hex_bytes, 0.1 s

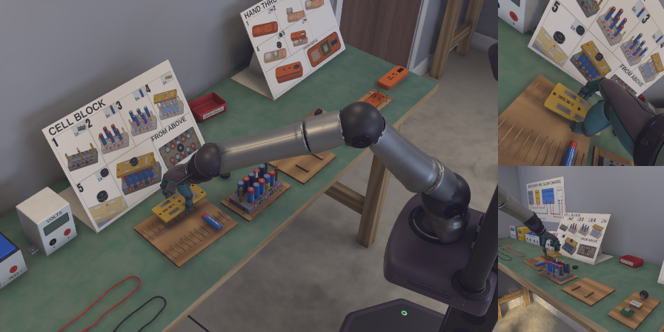R -162 1176 1148, 0 100 1, -72 -1 70, 53, tips 15 13 124, 24 81 125, 6 81 125, -10 43 56, -22 42 51. Base. Camera 1235, 1 68 74, 100 -2 0

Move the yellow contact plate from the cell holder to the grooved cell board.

7FD8008628008008009AF800800800800800800800800800800800800800800800800800800
